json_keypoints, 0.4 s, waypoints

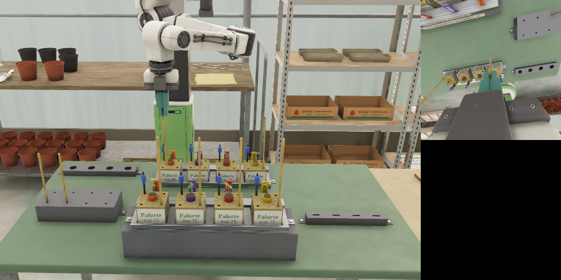R 766 79 319, 1 0 -100, 1 -100 0, 5. Base. Camera 1903 263 738, -91 -3 -41, -4 100 0
{"arm": {"points": [765.0, 79.1, 438.7, 765.5, 91.6, 318.7, 765.8, 66.7, 318.6]}, "base": [0.0, 0.0, 0.000]}

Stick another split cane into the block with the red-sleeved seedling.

{"arm": {"points": [700.5, 216.3, 429.3, 700.6, 226.7, 309.4, 700.8, 206.7, 309.3]}, "base": [0.0, -0.2, 0.000]}
